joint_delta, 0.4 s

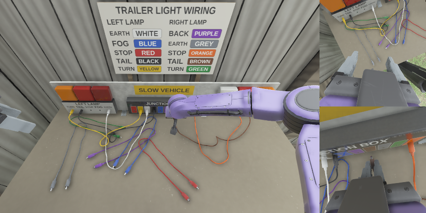R joints 108 22 56 96 -91 -64 101, 596 -70 62, 50 0 -86, 0 -100 0, 12. L joints 151 102 68 122 -26 -134 44, 376 404 302, 32 -20 -93, -54 -84 0, 80. Torso joints 744. Base. Head 0 46. Camera 130 1 621, 69 1 -72, 1 -100 0

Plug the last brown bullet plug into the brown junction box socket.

R491497506477506503479488 L500500499500499501499500 B500500500
